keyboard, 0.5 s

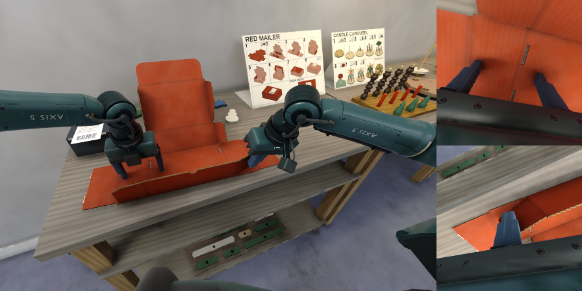R 94 358 359, -29 93 23, -94 -22 -28, 0. L -215 394 361, -3 99 11, 96 0 29, 90. Base. Camera 410, 0 64 77, 100 0 0

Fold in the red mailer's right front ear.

R> a67 r2 w13 l6
